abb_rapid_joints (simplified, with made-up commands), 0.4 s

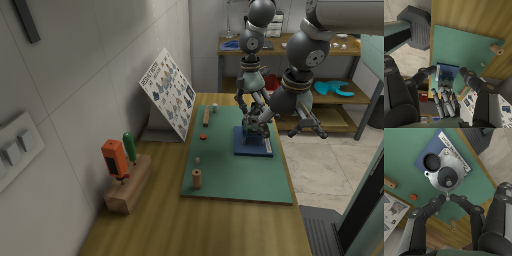R joints 109 6 -116 101 -60 17 40, 460 33 1017, -6 6 -100, -81 58 8, 6, tips 0 -13 145, 23 97 134, 0 11 147, -23 98 133. L joints 122 64 -117 138 -71 12 -4, 383 236 1079, 4 -17 -98, 98 21 0, 46, tips 0 33 145, 23 -102 130, 0 -31 146, -23 -102 130. Torso joints 823. Base. Camera 489 771 1459, 19 -79 -58, -98 -20 -4
T_ROB_R: MoveAbsJ [109.0,6.3,-115.6,100.6,-59.6,17.2,40.3], v10, fine, tool0;
T_ROB_R: g_MoveTo 6.5;
T_ROB_R: Set_thumb [0.0,-13.3,144.6];
T_ROB_R: Set_index [23.0,97.0,134.1];
T_ROB_R: Set_middle [0.0,10.9,146.7];
T_ROB_R: Set_ring [-23.0,97.9,133.2];
T_ROB_L: MoveAbsJ [122.2,63.5,-117.1,138.2,-70.9,11.6,-3.9], v10, fine, tool0;
T_ROB_L: g_MoveTo 45.7;
T_ROB_L: Set_thumb [0.0,32.9,144.8];
T_ROB_L: Set_index [23.0,-101.6,130.2];
T_ROB_L: Set_middle [0.0,-30.5,146.2];
T_ROB_L: Set_ring [-23.0,-101.6,130.2];
Set_torso [822.9];
Set_base [0.0,0.0,0.0];

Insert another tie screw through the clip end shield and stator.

T_ROB_R: MoveAbsJ [107.6,8.4,-115.5,101.4,-57.7,16.0,39.4], v30, fine, tool0;
T_ROB_R: g_MoveTo 3.6;
T_ROB_R: Set_thumb [0.0,-13.0,144.0];
T_ROB_R: Set_index [23.0,99.6,131.8];
T_ROB_R: Set_middle [0.0,9.3,146.2];
T_ROB_R: Set_ring [-23.0,97.7,133.4];
T_ROB_L: MoveAbsJ [122.2,63.7,-117.1,138.2,-70.9,11.6,-4.0], v10, fine, tool0;
T_ROB_L: g_MoveTo 46.0;
T_ROB_L: Set_thumb [0.0,33.6,144.9];
T_ROB_L: Set_index [23.0,-103.1,129.5];
T_ROB_L: Set_middle [0.0,-30.6,146.4];
T_ROB_L: Set_ring [-23.0,-103.1,129.5];
Set_base [-0.1,0.0,0.0];
